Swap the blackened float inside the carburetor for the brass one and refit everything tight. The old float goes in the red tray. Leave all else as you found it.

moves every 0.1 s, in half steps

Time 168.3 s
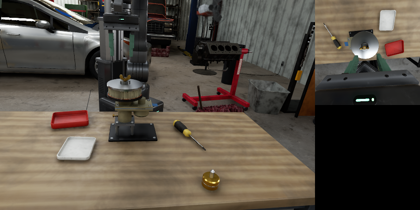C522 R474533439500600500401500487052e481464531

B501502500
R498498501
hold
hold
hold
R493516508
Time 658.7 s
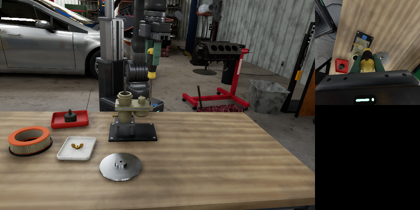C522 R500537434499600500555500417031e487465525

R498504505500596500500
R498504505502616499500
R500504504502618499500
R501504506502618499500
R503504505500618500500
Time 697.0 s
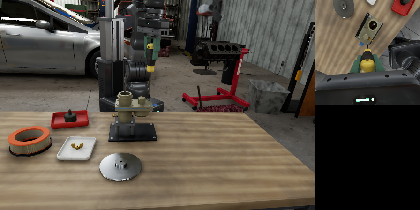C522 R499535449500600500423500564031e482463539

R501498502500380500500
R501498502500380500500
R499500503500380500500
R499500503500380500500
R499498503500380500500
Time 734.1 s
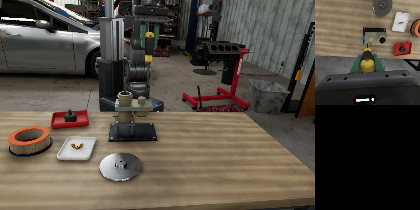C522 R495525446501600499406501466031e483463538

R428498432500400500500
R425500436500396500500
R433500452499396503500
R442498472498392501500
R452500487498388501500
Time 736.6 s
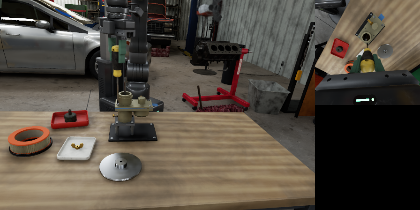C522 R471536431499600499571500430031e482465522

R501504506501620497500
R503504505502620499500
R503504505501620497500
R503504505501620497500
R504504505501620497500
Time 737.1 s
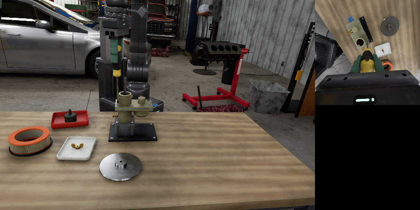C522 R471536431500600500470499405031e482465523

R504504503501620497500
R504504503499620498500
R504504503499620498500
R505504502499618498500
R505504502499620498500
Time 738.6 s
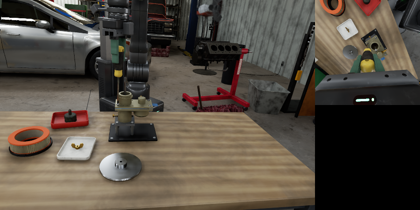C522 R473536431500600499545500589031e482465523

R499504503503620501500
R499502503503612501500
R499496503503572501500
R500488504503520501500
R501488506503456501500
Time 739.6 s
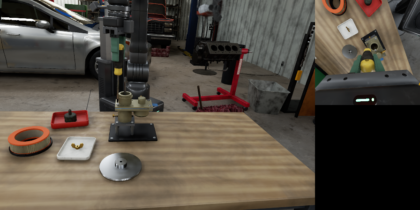C522 R472535432499600500520500598031e482465523

R500498504500380500500
R499498503500382500500
R499498503500380500500
R499500503500380500500
R499500503500380500500
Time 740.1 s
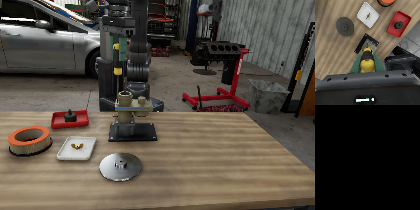C522 R472535432500600499421500561031e482465524

R499498503500380500500
R498498501500380500500
R498498501500380500500
R498500501500380500500
R500498500500380500500
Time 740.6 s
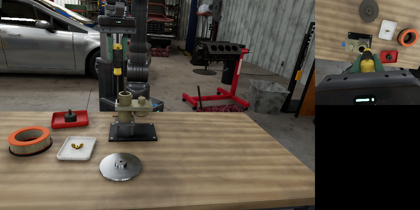C522 R471535432501600500406500466031e482465523

R500498500500380500500
R500498500500380500500
R501498502500380500500
R503498501500380500500
R503498501498380501500
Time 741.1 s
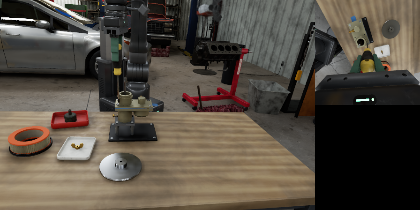C522 R471535431501600501500501400031e482465522

R502500499498388501500
R501500502500428500500
R501498502
hold
R501498502500500500500
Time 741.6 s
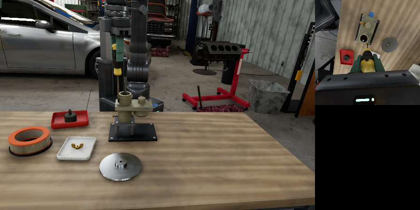C522 R471535431500600501552500414031e482465522

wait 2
R498500501
R497502499
R497508499
R500512500500508500500
R500508504500548500500
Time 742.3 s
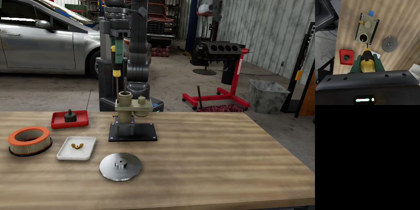C522 R471536430500600501550500413031e482466521

R499504507500594500500
R499504507500616500500
R502504508500620500500
R502504508500622500500
R502504508500622500500
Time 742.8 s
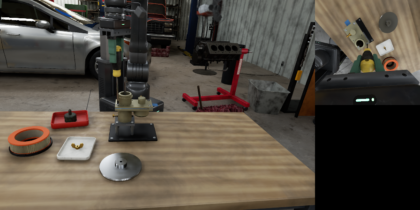C522 R471537432501600499454500411031e482465523

R503504507502622499500
R505504506502622499500
R507504506502620499500
R507504506502620499500
R508504503502622499500
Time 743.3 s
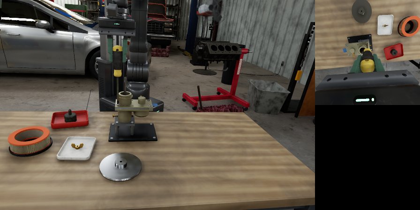C522 R472537433500600498400500502031e482465525

R507504501502622499500
R507504501502620499500
R506504499502620499500
R506504499501622497500
R505504497501622497500
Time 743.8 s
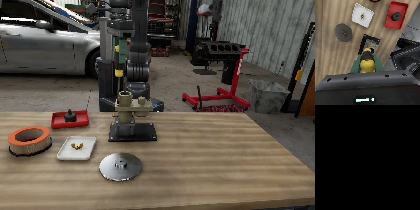C522 R473537432499600499448500585031e482465524

R505504497501622497500
R503504496501622497500
R503504496501620497500
R501504497501620497500
R499504498499622498500
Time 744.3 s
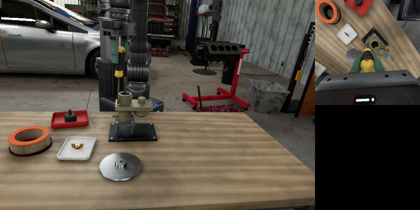C522 R473537431499600500562501578031e482465522

R499502498499614498500
R499496498501572497500
R502488499501520497500
R504488505499456498500
R505494506500406500500
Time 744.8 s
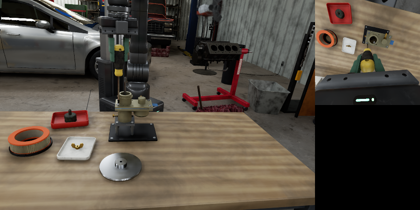C522 R473535430500600500588500548031e482466521

R503498507500384500500
R503498507500382500500
R502498508500380500500
R502498508500380500500
R500498509500380500500
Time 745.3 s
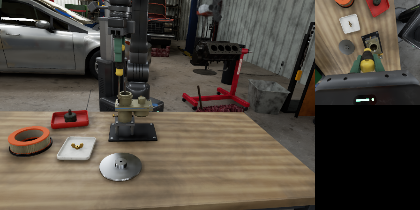C522 R473535432499600500498500600031e482465523

R497498508500380500500
R496498506500380500500
R496500506500380500500
R495500504500380500500
R495498503500380500500
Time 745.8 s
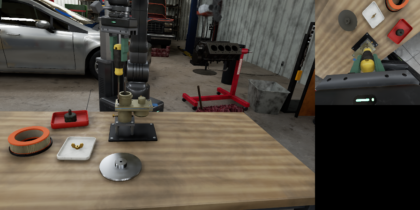C522 R473535433500600499414500552031e482465525

R495498503500380500500
R495498503500380500500
R496498500500380500500
R496498497500380500500
R498500496500380500500
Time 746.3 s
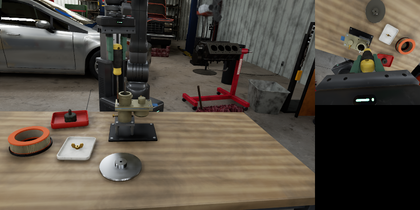C522 R471535432501600500422501437031e482465524

R498500496498380501500
R498498496498380501500
R500496496500380500500
R503498496500380500500
R504500498500388500500
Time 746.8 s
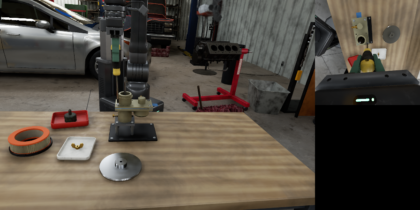C522 R471535431501600501512501401031e482465522

R503498501500430500500
R503498501500474500500
hold
hold
R501500502
R498502501
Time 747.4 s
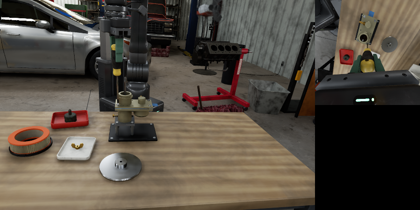C522 R471535430500600501552501414031e482466521

R498506501
R501510502500506500500
R500508504500544500500
R499504507498586501500
R499504507500608500500
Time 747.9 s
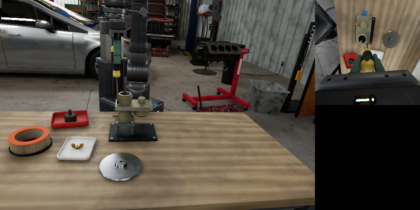C522 R471537431501600501532500405031e482465522

R499504507500612500500
R502504508500610500500
R502504508501610502500
R503504507503612501500
R503504507502612499500
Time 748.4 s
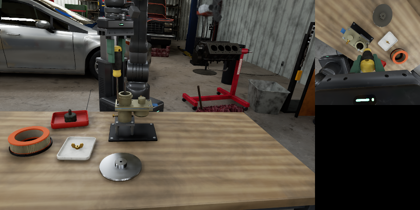C522 R471537432501600499429500430031e482465524

R505504506502612499500
R507504506502612499500
R506504504503612501500
R508504503502610499500
R507504501502610499500
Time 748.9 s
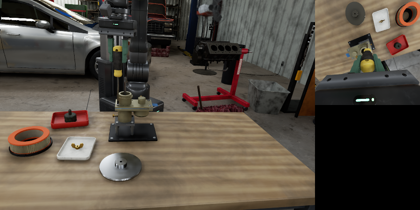C522 R472537433500600498403500525031e482465525

R507504501502612499500
R506504499502612499500
R506504499502612499500
R504504498501612497500
R504504498501610497500
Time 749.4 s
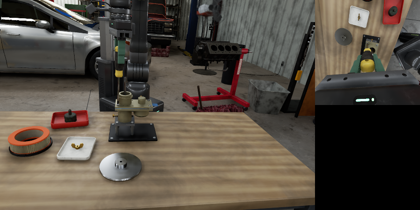C522 R473537432499600499461500592031e482465524

R504504498501610497500
R503504496502612499500
R503504496502612499500
R501504497499612498500
R499504498499612498500
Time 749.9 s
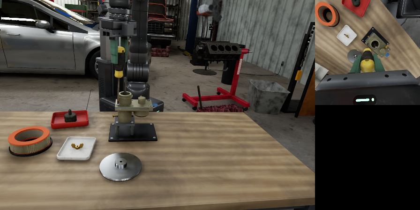C522 R473537430499600500567501575031e482465522

R499502498499604498500
R500496500499566498500
R501488502499516498500
R504488503499456498500
R504494505500408500500
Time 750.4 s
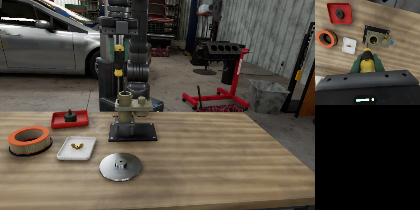C522 R473535430500600500588500547031e482466522

R505498506500384500500
R504498509500380500500
R502498508500380500500
R500498509500380500500
R500498509500380500500
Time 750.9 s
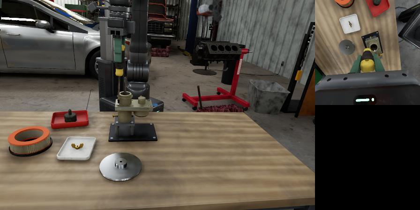C522 R473536432500600500498500600031e482465523

R499498507500380500500
R496498506500380500500
R494500507500380500500
R494498505500380500500
R495498504501380502500
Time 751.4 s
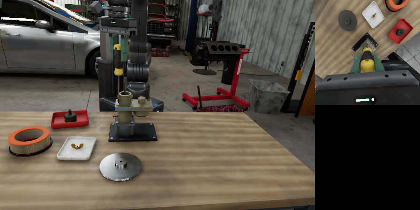C522 R472535433500600499409501542031e482465525

R496498502501380502500
R496500500500380500500
R495500498500380500500
R495498498500380500500
R496498497500380500500
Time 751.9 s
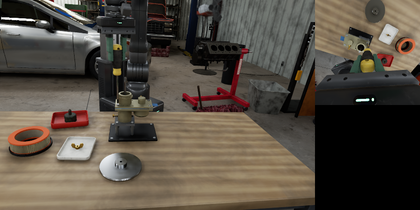C522 R471536432500600500416500446031e482465523

R498498496500380500500
R500498496500380500500
R501498497498380501500
R503498496498380501500
R503498496500388500500
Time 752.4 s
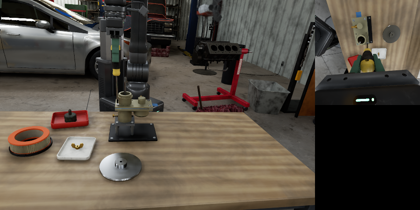C522 R470535431500600500522500402031e482465522

R504498498500430500500
R503500501500474500500
hold
hold
hold
R502500504
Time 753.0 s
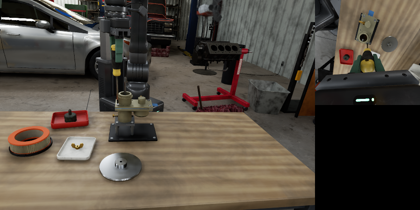C522 R471536430500600501551500414031e482466521

R502506504
R502512504500508500500
R500508504500548500500
R498504505500594500500
R499504507500616500500
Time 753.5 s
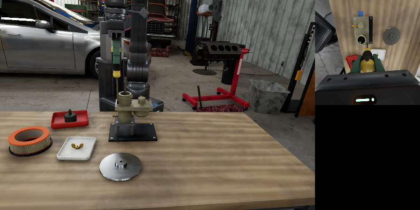C522 R471537431500600500519500402031e482465522

R499504507500620500500
R502504508500622500500
R502504508500622500500
R503504507500622500500
R504504505502622499500
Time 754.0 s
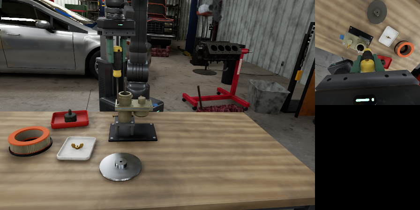C522 R471537432501600499414500449031e482465524

R506504504502620499500
R506504504502620499500
R506504504502622499500
R505504502502622499500
R507504501502622499500
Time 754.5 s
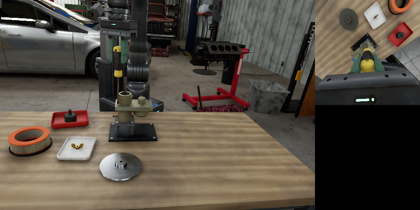C522 R472537432500600499416501555031e482465524

R506504499502622499500
R506504499502620499500
R504504498502620499500
R504504498502622499500
R503504496502622499500
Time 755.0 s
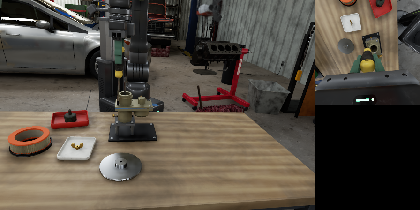C522 R473537431499600499513501599031e482465523

R501504497500622500500
R499504498499622498500
R497504499499620498500
R499502498502612499500
R500496500502572499500
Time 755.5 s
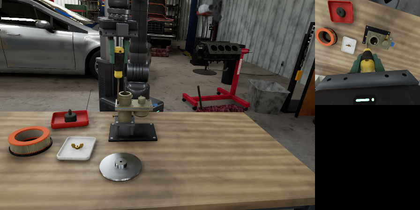C522 R473537430499600500589501545031e482466521

R501488502500520500500
R503486505499456498500
R504492505499406498500
R503498507500386500500
R503500507500382500500
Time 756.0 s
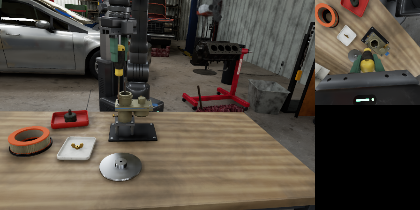C522 R473536431500600500561500579031e482465522

R502498508500380500500
R501498506500380500500
R499498507500380500500
R499498507500380500500
R497498508500380500500
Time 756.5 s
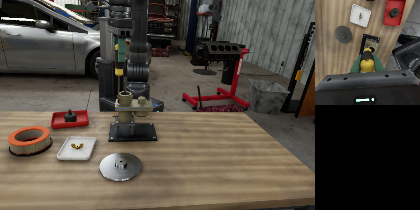C522 R473535432500600499446500584031e482465524

R496500506500380500500
R495500504500380500500
R495498503500380500500
R495498503500380500500
R496498500500380500500
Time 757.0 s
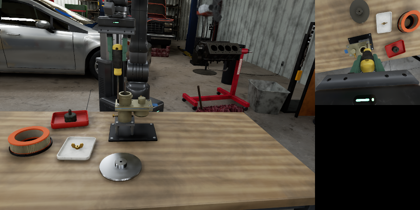C522 R471536433501600500401501488031e482465524

R497498499500380500500
R496498497498380501500
R496500497498380501500
R498498496500380500500
R501498497500380500500
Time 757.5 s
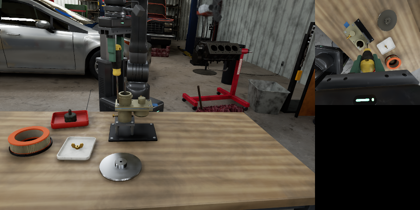C522 R471535431501600501467501406031e482465523

R501498497498380501500
R501498497498380501500
R503498496500388500500
R504498498500428500500
hold
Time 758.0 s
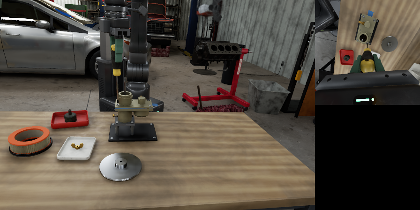C522 R471535430500600501551500414031e482466521

hold
R502500504500500500500
hold
R499500503
R499502503
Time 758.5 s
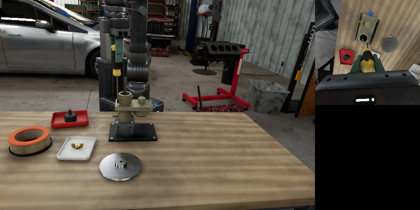C522 R471536430500600501551500414031e482466521

R501508502
R502512504500508500500
R500508504500548500500
R499504507500594500500
R499504507500616500500
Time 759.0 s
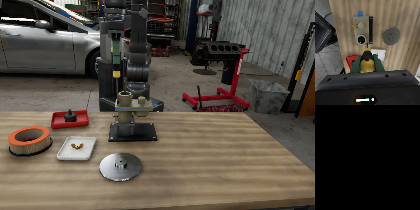C522 R471537431501600500508500400031e482465522

R500504509500620500500
R502504508502622499500
R503504507502622499500
R505504506502622499500
R505504506502622499500
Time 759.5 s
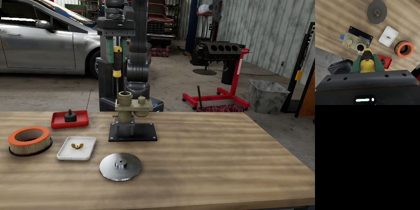C522 R471537432501600499414500449031e482465524

R507504506502622499500
R507504506502620499500
R508504503502620499500
R507504501502622499500
R507504501502622499500
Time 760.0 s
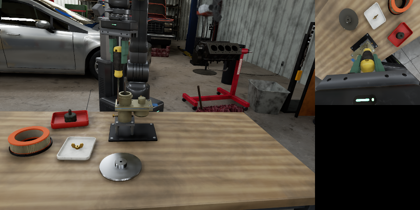C522 R473537432499600499416500555031e482465524

R506504499501622497500
R506504499501622497500
R505504497501620497500
R503504496501620497500
R503504496501622497500
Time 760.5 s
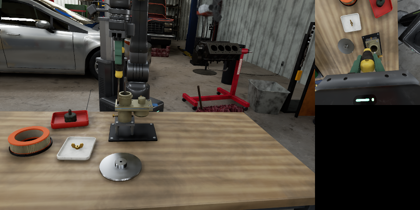C522 R473537431499600499512501599031e482465523

R501504497501622497500
R501504497500622500500
R499504498500622500500
R497502499499612498500
R497496499501572497500
